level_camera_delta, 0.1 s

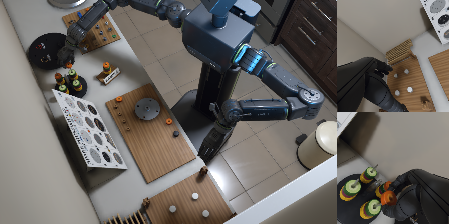R -486 1356 989, 0 100 -1, -87 0 -50, 25, tips 13 21 104, 20 59 105, 5 59 105, -8 34 48, -18 34 43. L 181 1199 481, 0 100 0, 63 0 77, 81, tips 13 10 103, 18 -89 104, 3 -90 105, -11 -90 102, -24 -88 86. Base. Camera 1515, 2 88 47, 100 -2 0

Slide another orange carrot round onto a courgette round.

R503520501500500500485t501510498i499494499m500495499r500500500l500500500 L500500500 B500500500
